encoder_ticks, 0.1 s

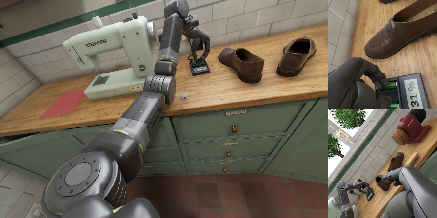R joints 62 50 -12 130 -89 52 -89, 452 -97 1055, -13 99 -5, 99 13 -5, 96, tips 15 -12 123, 21 106 124, 4 106 125, -13 107 122, -28 104 102. L joints 93 34 1 50 30 -105 -35, 650 491 887, -12 4 -99, -95 28 13, 20, tips 15 -29 124, 23 -63 124, 6 -64 125, -10 -40 65, -21 -40 59. Torso joints 110. Camera 190 70 1178, 31 67 -68, 77 -60 -23
2755,2616,1913,3523,1037,2636,1038,96,15,-12,123,21,106,124,4,106,125,-13,107,122,-28,104,102,3103,2439,2055,2620,2389,854,1654,20,15,-29,124,23,-63,124,6,-64,125,-10,-40,65,-21,-40,59,110

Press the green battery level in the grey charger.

2762,2615,1910,3522,1036,2638,1041,96,15,-12,123,21,106,124,4,106,125,-13,107,122,-28,104,102,3096,2440,2053,2612,2387,854,1649,24,14,-29,124,24,-68,126,6,-67,126,-10,-40,66,-21,-40,59,109
